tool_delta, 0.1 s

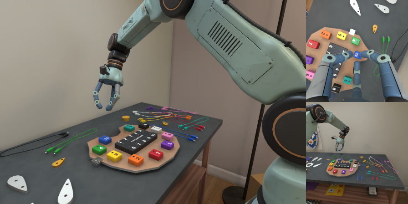R -173 204 647, -15 91 -39, -78 14 61, 25, tips 0 -20 146, 18 10 147, -18 10 146. Base. Camera 1143, 1 27 96, 100 -3 0

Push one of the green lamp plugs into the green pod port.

R508515514501504518501t500500500i500500500m500501500 B500500500
